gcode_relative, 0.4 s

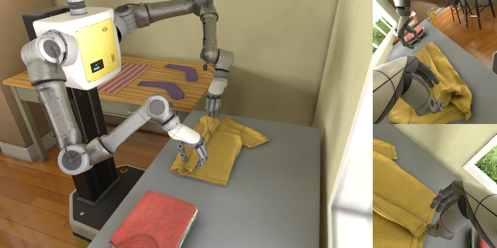R 620 -188 68, 0 0 -100, 100 8 0, 37, tips 14 24 134, 25 77 135, 7 77 135, -11 78 131. L 565 155 71, 0 0 -100, -7 100 0, 38, tips 14 -24 134, 25 -78 135, 7 -78 135, -12 -79 131. Base. Camera 969 -893 700, -39 76 -53, 90 43 -5

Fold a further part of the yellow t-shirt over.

T1 G91 G1 X5.6 Y-0.6 Z27.4 A0.0 B0.0 C1.5 S38.5
T2 G91 G1 X3.9 Y0.5 Z30.1 A0.2 B-0.2 C7.3 S38.0
